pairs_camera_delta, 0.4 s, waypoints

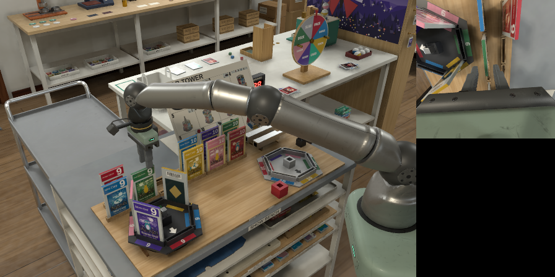R -191 70 1239, 2 85 53, -60 -41 69, 30. Base. Camera 1741, -2 -85 -53

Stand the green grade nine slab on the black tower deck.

position x=-12 y=+48 z=+20 | base forward=+0 left=+0 turn_left=+0.0
